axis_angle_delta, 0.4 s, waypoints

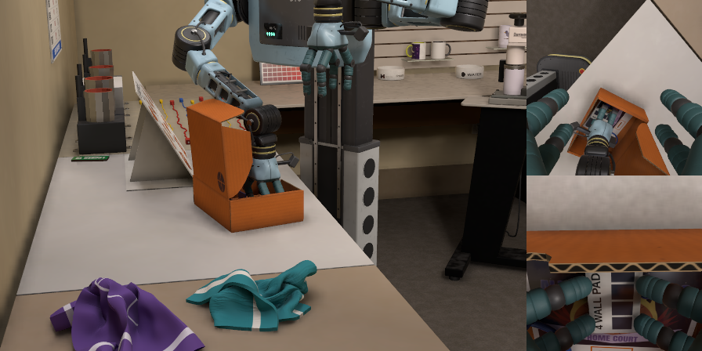R 345 117 8, 0 0 -100, 40 91 0, 31, tips 19 -24 109, 19 24 109, -19 24 109, -19 -24 109. L 371 326 328, 0 0 -100, 100 8 0, 81, tips 19 49 131, 19 -48 131, -19 -48 131, -19 48 131. Base. Camera 1665 1313 575, -72 -65 -26, -67 74 -2

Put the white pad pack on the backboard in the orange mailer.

right position: 0.0 0.0 -0.1; rotation: 0.68 -0.68 0.28 0.1; gripper: 3.5; thumb: 0.0 -0.2 0.1; index: 0.0 0.1 0.0; middle: 0.0 0.1 0.0; ring: 0.0 -0.2 0.0
left position: 0.0 0.0 0.0; gripper: 8.1; thumb: 0.0 0.0 0.0; index: 0.0 0.0 0.0; middle: 0.0 -0.1 0.0; ring: 0.0 0.0 0.0
base: 0.0 0.0 0.0
